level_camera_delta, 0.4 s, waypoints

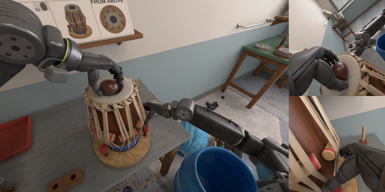R -21 443 338, -76 57 -31, -37 0 93, 81, tips 13 -11 103, 18 89 104, 3 90 105, -10 90 102, -24 88 86. L -98 217 274, 10 99 10, -71 14 -69, 55, tips 13 -5 104, 18 -73 105, 3 -73 106, -10 -74 102, -23 -75 92. Base. Head -14 43. Camera 1291, 0 68 73, 100 0 0

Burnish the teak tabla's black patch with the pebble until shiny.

R500500500t500501500i500500500m500499500l501499500 L500500500500500500493t500495500i500505500m500504499r500504500l500504500 B500500500
